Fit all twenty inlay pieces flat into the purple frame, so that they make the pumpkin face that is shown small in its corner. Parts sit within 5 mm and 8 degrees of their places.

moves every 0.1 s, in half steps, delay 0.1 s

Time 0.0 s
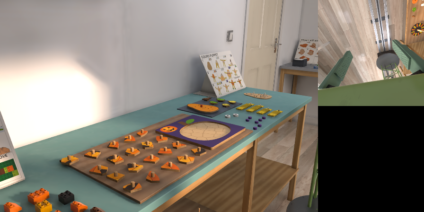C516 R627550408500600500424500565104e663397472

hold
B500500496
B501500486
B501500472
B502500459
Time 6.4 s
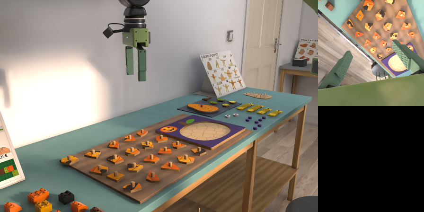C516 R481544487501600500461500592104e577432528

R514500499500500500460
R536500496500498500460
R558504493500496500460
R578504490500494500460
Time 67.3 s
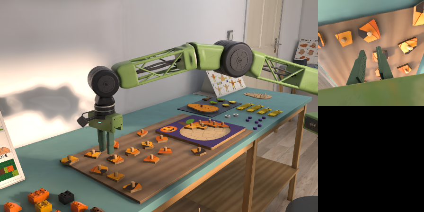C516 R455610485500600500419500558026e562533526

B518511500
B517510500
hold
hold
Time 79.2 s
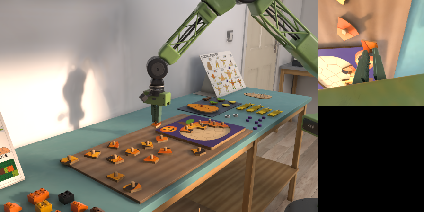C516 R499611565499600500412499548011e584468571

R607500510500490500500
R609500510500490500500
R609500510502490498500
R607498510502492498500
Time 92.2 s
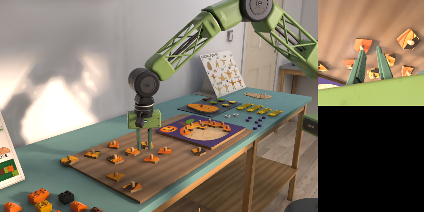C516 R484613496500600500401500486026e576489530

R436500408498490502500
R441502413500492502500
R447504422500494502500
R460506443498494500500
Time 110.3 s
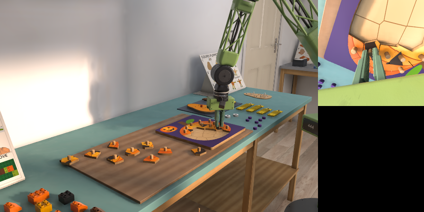C516 R567620575500600500401500485011e605447577

hold
R500502500500500500514
hold
hold
hold
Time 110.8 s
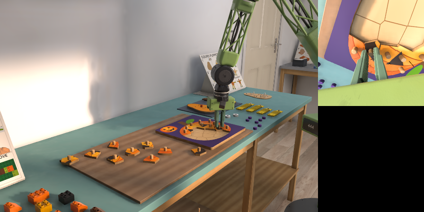C516 R567620575500600500401500485025e605448577

R498492500
R500482500
R498474498
R488470494
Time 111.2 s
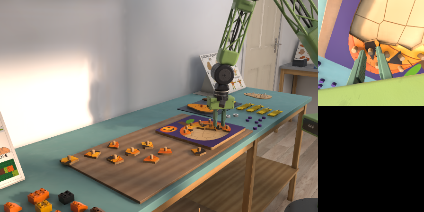C516 R567618575500600500401500485025e607446577

R470476484500498500500
R449488473500496500500
R426498464500496500500
R412498457500494500500
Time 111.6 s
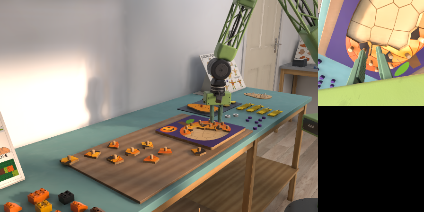C516 R561613572500600500401500484025e609445575

R405496452500494500500
R402498449500494500500
R403498450500494500500
R401498451500494502500
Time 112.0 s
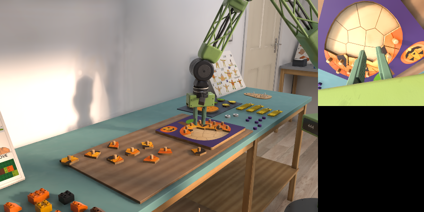C516 R540613561501600500402501479025e601451568

R401498451498494502500
R402498449498494502500
R403498451500494500500
R403498450500494500500
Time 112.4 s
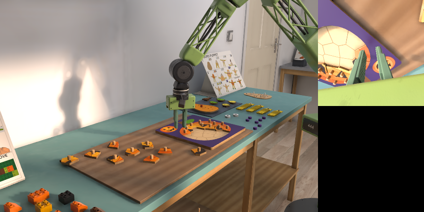C516 R518612550500600500403500475025e592460562

R401498451498494502500
R403496450498494502500
R403498450500494502500
R403500450500494502500
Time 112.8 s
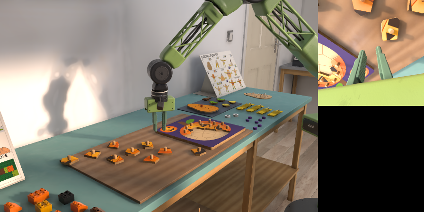C516 R497611540500600500405500470025e582472556

R403498450500494502500
R401498451498494500500
R403498450498494500500
R401500451500494502500
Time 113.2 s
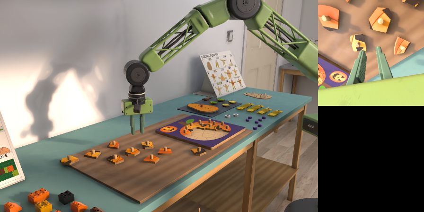C516 R475610528501600500406501466025e572487550

R405498452500494502500
R412500455500494502500
R419500459498496502500
R428500463498496502500
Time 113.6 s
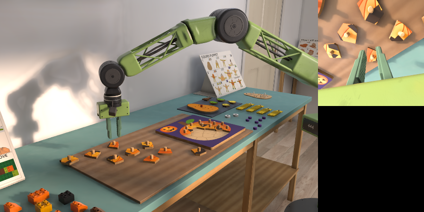C516 R455610518501600501408501462025e561508544

R440502473500496500500
R463500482
R482502492
hold
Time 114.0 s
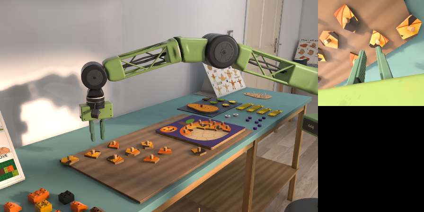C516 R442610512501600500409501459025e553529540

hold
hold
hold
B501501500
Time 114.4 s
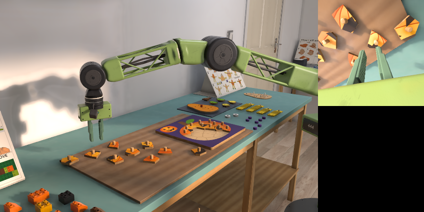C516 R442610511500600500409500459025e552530540

B510507498
B523515496
B535522494
B542527493
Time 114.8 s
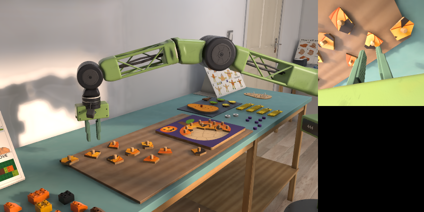C516 R438609509500600500408500460025e549530537

B543528493
B537524494
B526517495
B512508497
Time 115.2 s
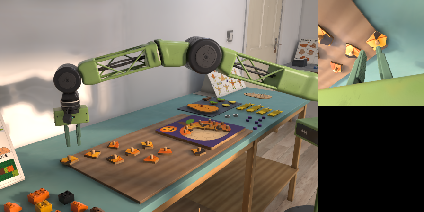C516 R423610498500600500408501462025e534530524

hold
hold
hold
hold
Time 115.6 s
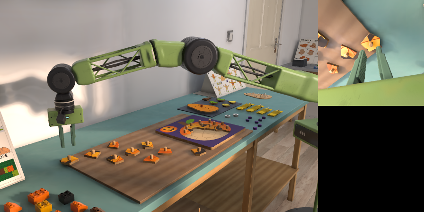C516 R420610498500600500407500462025e532530522

hold
R500512500
R500526500
R498532499
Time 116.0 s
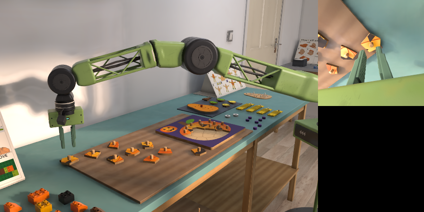C516 R420612497500600500407500462025e531531522

R498528499
R500530500
R500532500
R500524500
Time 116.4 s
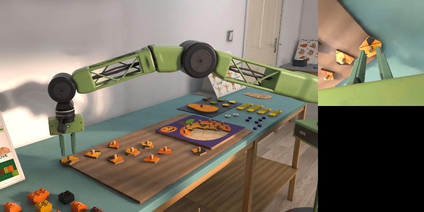C516 R420618497500600500407500462025e531533522

R500514500
R500504500
hold
R500500500500500500484
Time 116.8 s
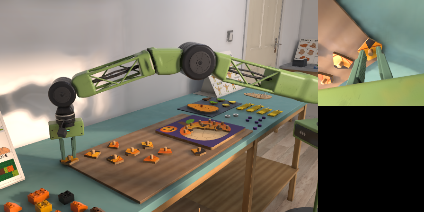C516 R420621497500600500407500462025e530535522

hold
hold
hold
hold
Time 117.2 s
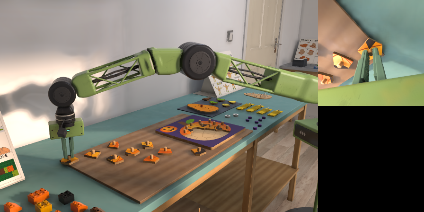C516 R420621497500600500407500462011e530535522

R500500500500500500497
hold
hold
R500488500
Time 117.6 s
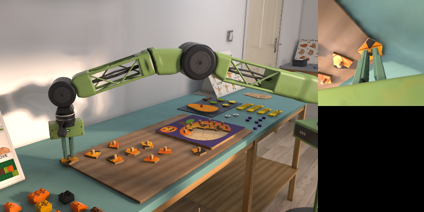C516 R420621497500600500407500462011e530535522

R500472500
R505458503500502500500
R512456507500504500500
R532466519500508500500
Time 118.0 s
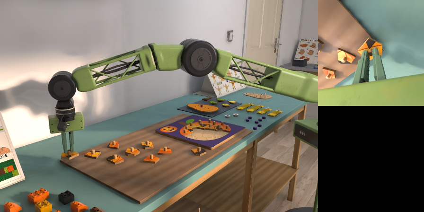C516 R420615498500600500407500463011e531532522

R554482531500514500500
R569492542500520500500
R581496547500522500500
R588498551500524500500
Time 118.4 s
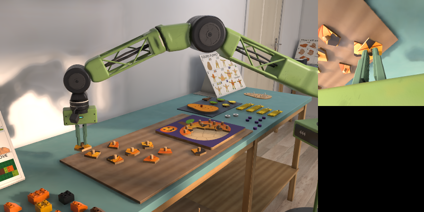C516 R435611506500600500403500477011e541506528

R592498552499526498500
R593498554499526498500
R593498556499526498500
R595498556501526498500
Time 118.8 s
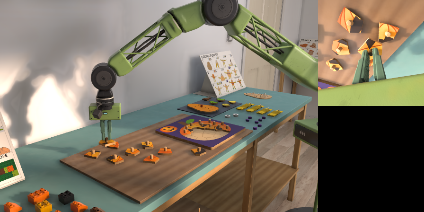C516 R456611518500600499400500496011e552485535

R595500556501526498500
R593498554500526500500
R593498556500526500500
R595500554501526498500
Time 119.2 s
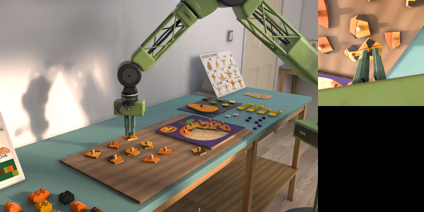C516 R474611529499600500401500514011e560474540

R593500554501526498500
R593498556499524498500
R593498556499524498500
R593500556499526498500
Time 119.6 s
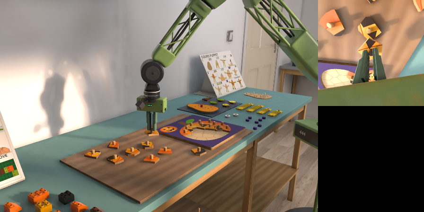C516 R495611541500600499406500533011e570462547

R593500556501526498500
R593498556502526499500
R593500554500526500500
R593500554499526498500
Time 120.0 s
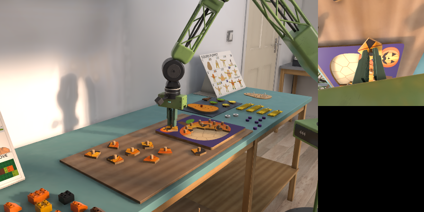C516 R515611553500600500414500551011e579453554

R593500556499526498500
R590500553501524498500
R583500549501522498500
R563502537500518500500
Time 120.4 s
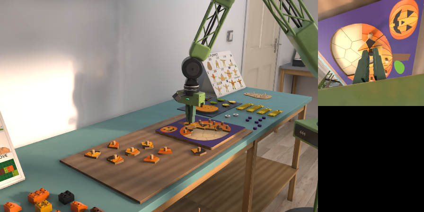C516 R537611566500600500427501568011e589445564

R542504524500512500500
R522514513501506498500
R507524504
R501524502
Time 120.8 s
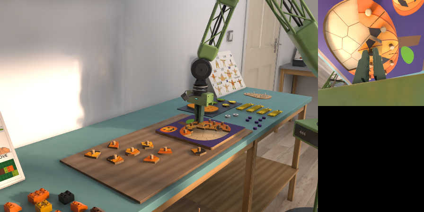C516 R543614570501600500431501572011e589445566

R500520500
R500512500
hold
hold
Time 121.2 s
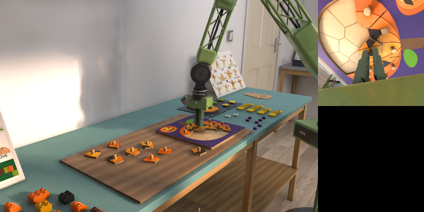C516 R543617570501600500431501572011e587447567

hold
R502502499
R501504498498500501500
R499508498
R500510500
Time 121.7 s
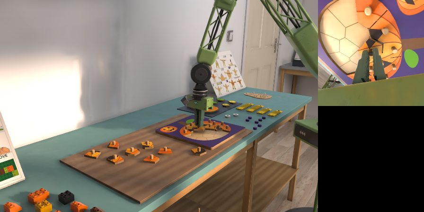C516 R544617570501600499431501572011e587447567

R501510502
R499508504
R497506505
R497504503
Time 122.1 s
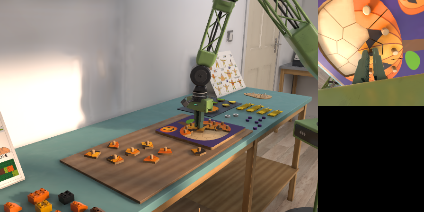C516 R543619570501600499431501572011e585448567

R499502502
hold
hold
hold
R500502500500500500514
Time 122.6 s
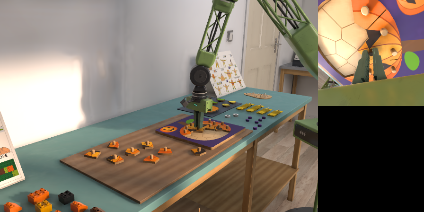C516 R543620571501600499431501572011e585449568

hold
hold
hold
R500494500
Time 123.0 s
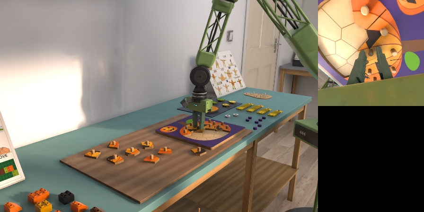C516 R543620571501600499431501572025e584449568

R500482500
R497474495
R486470487500498500500
R468478473500496500500
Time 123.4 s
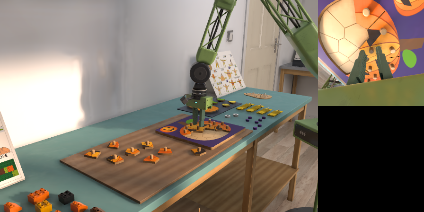C516 R542615569501600499430501572025e588446566

R447490456500494500500
R431500442500492500500
R420500432500490500500
R417500427501490502500
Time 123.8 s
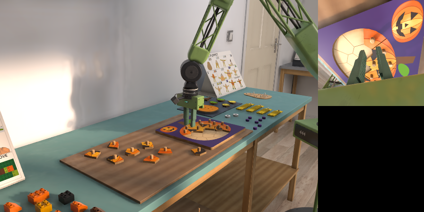C516 R530614560501600499427501568025e585448561

R415502427501490502500
R415500427500490500500
R415500427500490500500
R417500427499490502500
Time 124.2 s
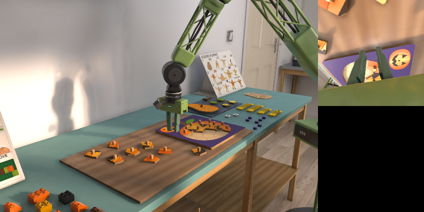C516 R511613543501600500422501562025e578454550

R417500427499490502500
R415500427501490502500
R415502427501490502500
R415500427498490501500
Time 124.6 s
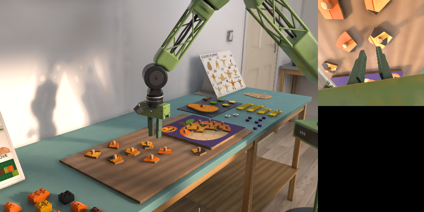C516 R493613527500600500417500556025e570463540

R415500427498492501500
R415502427501492502500
R417502427501490502500
R422502431501490502500
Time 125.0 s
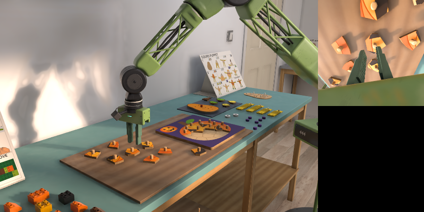C516 R474613511501600500414500550025e561474531

R431504442501492502500
R450504457499494502500
R471506477498496501500
R487504491
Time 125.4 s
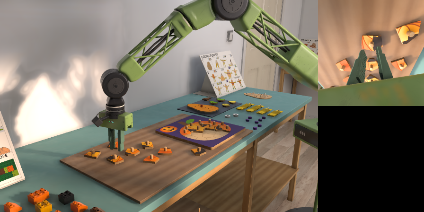C516 R461614500500600500411500545025e553486523

hold
hold
hold
hold
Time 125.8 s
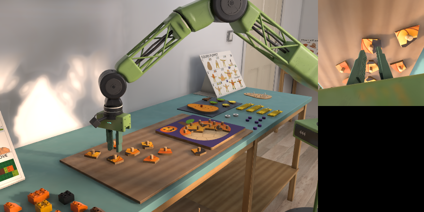C516 R460615499500600500411500545025e553487523

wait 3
R501510502
R501522502
R500528500
R499524498
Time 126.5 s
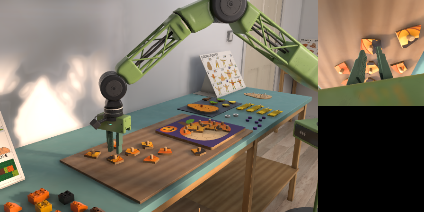C516 R460618499500600500411500545025e552489523

R500516500
R500510500
R500504500
hold
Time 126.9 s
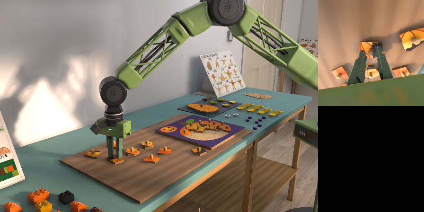C516 R460621499500600500411500545025e551490522

R500500500500500500484
hold
hold
hold
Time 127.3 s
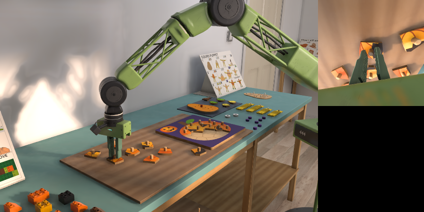C516 R460621499500600500411500545012e551490522

hold
hold
R500500500500500500497
hold
hold
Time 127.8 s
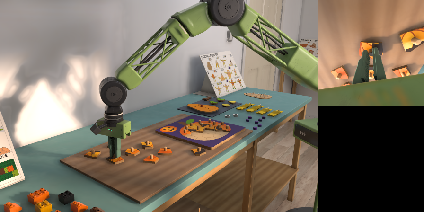C516 R460621499500600500411500545011e551490522

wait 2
R500488500
R502472501
R507458504
R517456510500498500500
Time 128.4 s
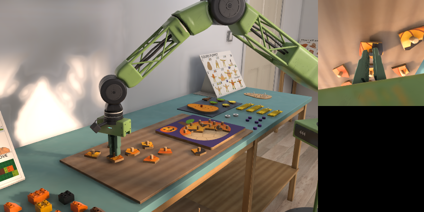C516 R461617499500600500411500545011e553487523

R540466520500496500500
R564480533500494500500
R582488545500492500500
R594492550500492500500
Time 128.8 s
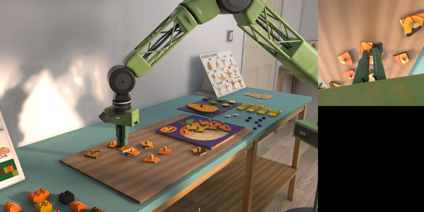C516 R469611504500600500409500542011e559478526

R600496550500490500500
R600496550499490498500
R601496552501492498500
R599496553502492499500
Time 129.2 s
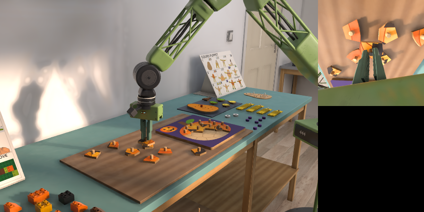C516 R490610515499600499407500536011e570464532

R600496550500490500500
R601496552499490498500
R599496553501490498500
R598496551501490498500
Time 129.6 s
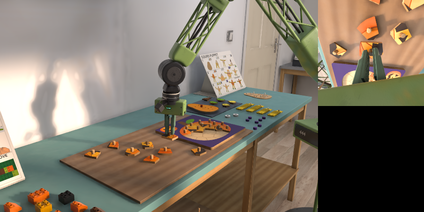C516 R515609528499600500404499529011e583451540

R600496550499492498500
R599496553499492498500
R599496553502490499500
R596496549502490499500
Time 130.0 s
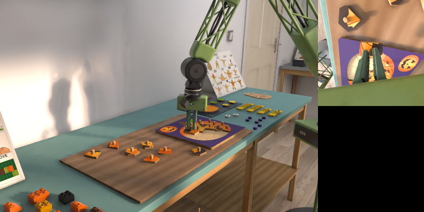C516 R536608539499600499402500522011e593442547

R588496545499492498500
R572496539499494498500
R546498525
R524498512502498499500
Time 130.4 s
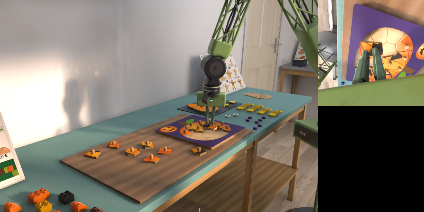C516 R553608548499600499401499517011e599438551

hold
R502500501
R500502500499500498500
hold
